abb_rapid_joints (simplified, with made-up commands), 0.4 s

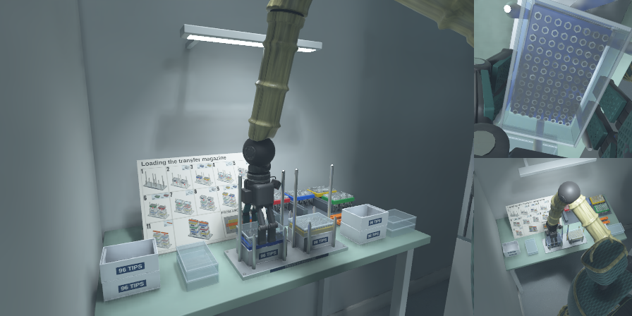R joints 131 -6 3 118 5 -13 -63, 622 -159 85, 0 -1 -100, -91 42 0, 81. Torso joints 768. Base. Camera 216 389 423, 65 -74 -18, -75 -66 0
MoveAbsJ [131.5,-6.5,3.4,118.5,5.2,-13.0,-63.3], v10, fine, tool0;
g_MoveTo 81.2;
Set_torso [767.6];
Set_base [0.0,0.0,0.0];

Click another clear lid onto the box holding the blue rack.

MoveAbsJ [129.5,-6.4,3.3,117.7,5.0,-11.9,-63.2], v40, fine, tool0;
g_MoveTo 69.3;
